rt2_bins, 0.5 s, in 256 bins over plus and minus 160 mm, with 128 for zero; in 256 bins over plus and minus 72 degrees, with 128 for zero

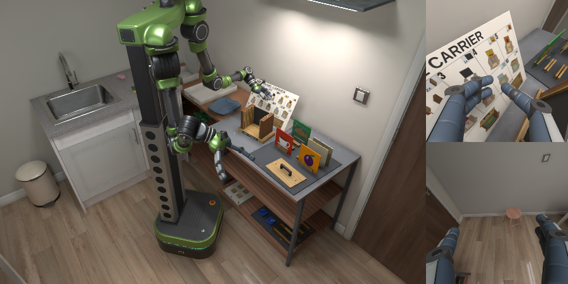R 472 -558 560, 71 -50 -50, -57 -82 0, 126, tips 0 -75 146, 12 74 147, -12 74 147. L 490 565 209, 76 10 -64, 5 -99 -9, 13, tips 0 16 145, 12 -15 147, -12 -15 147. Base. Camera 615 -1355 1331, -22 75 -63, 97 25 -4

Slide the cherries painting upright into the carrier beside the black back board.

0 128 128 128 128 128 128 0 128 128 128 128 128 128 128 128 128 128 128 128 128 128 128 228 128 128 128 128 128 128 128 128 128 125 155 101
